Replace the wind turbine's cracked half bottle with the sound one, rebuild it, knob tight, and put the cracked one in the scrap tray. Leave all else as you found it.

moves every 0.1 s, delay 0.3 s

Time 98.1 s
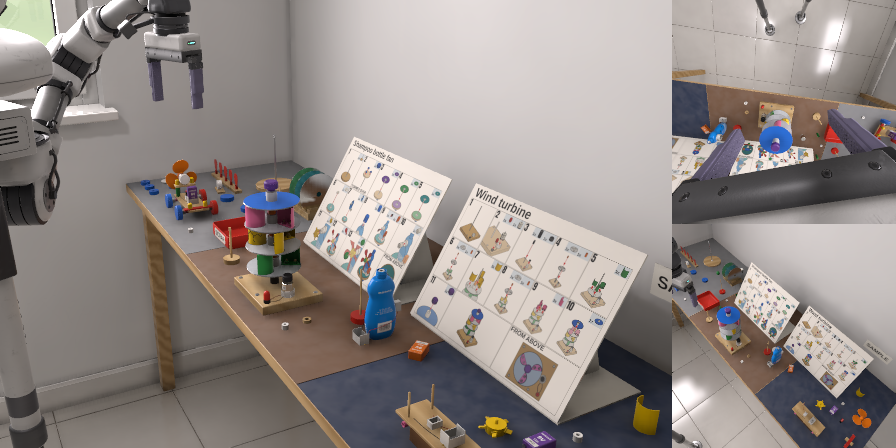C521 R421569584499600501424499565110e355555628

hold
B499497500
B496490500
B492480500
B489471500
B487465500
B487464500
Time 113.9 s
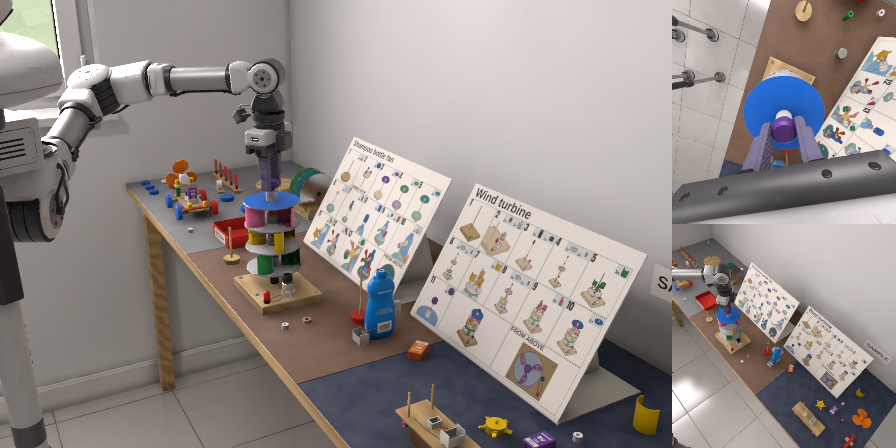C521 R463617605499600500544500590029e373568614

hold
hold
hold
R500500500500500500500
R500499500500501500500
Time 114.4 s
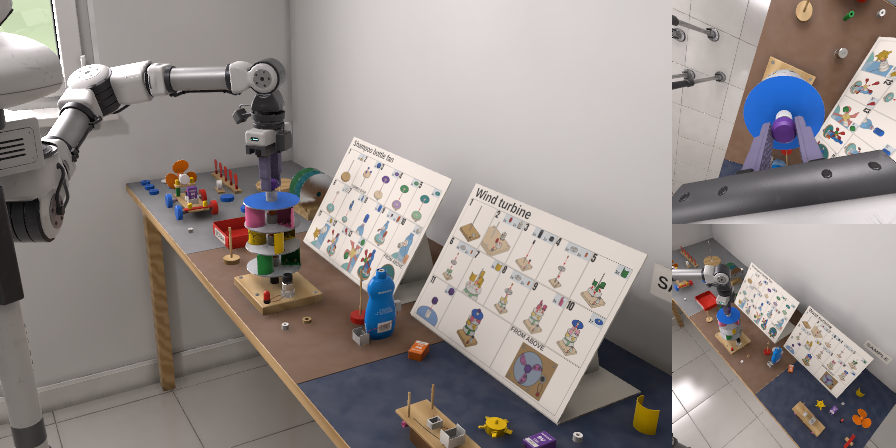C521 R463617605499600500543500590030e373568614

R500499500500520500500
R500500500500544500500
R500500500500559499500
R500500500500563499500
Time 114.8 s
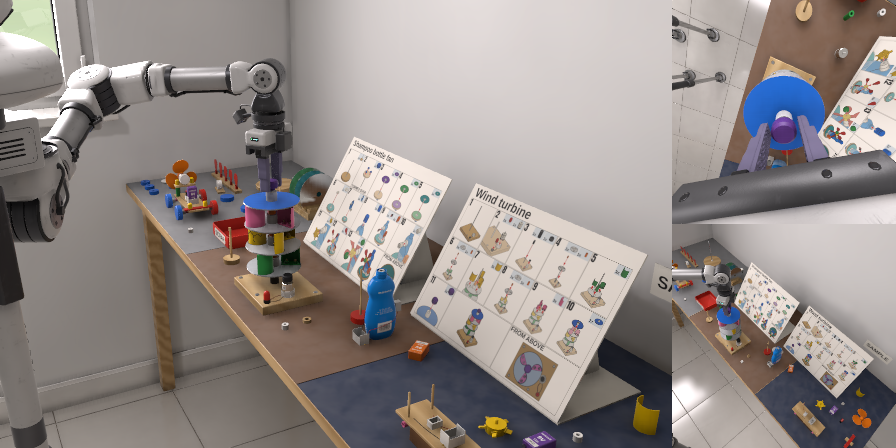C521 R463617605499600500546501589036e373568614

R500500500500564500500e505519506
R500500499500564500500
R501501500500563500500e503510503
R500500500500563499500e499503501
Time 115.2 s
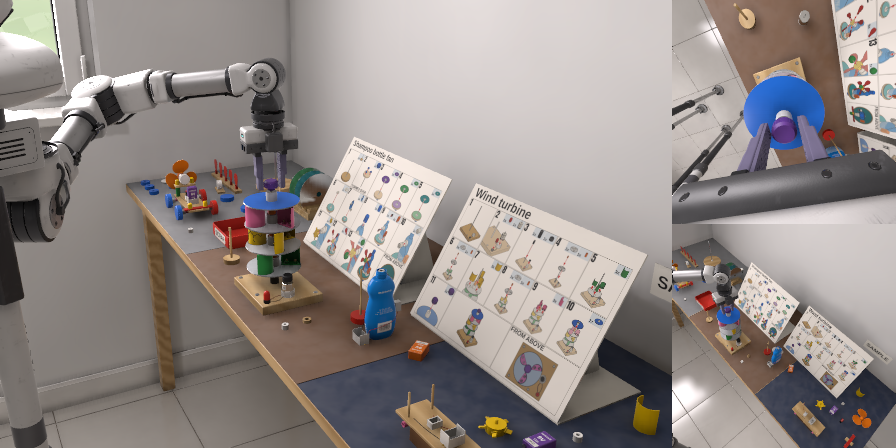C521 R462617605500600500596501528036e374574617

R500500500500563499500
R500500500500564500500e499498499
R500500500500564500500
R500500500500563499500e499499500
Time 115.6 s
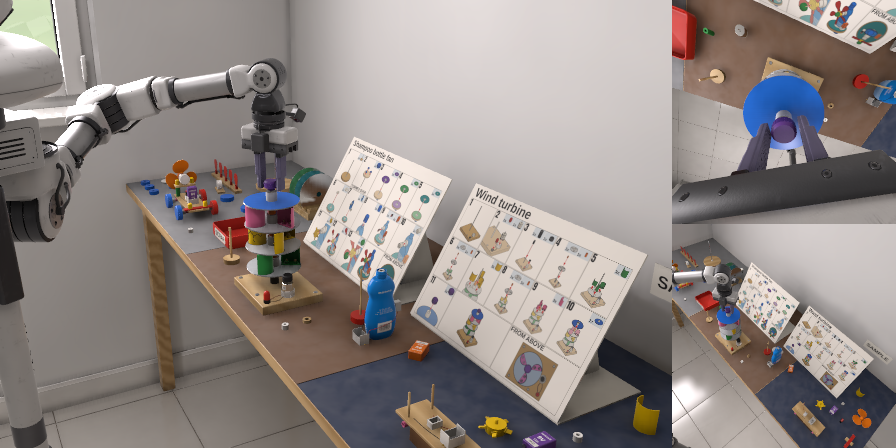C521 R463617605499600500582500442036e375579618

R500500500500563499500e499498500
R500500500500563500500
R500500500500564500500e500498499
R500501500500564500500
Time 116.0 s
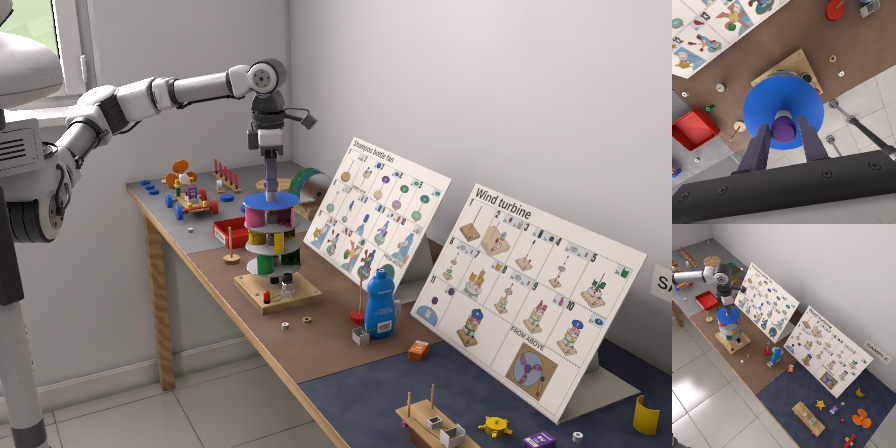C521 R463617605499600499517500401036e375580618

R500500501500563499500e500500500
R500500500500563499500e499498500
R500500500500563500500
R499500500500564500500e500500500
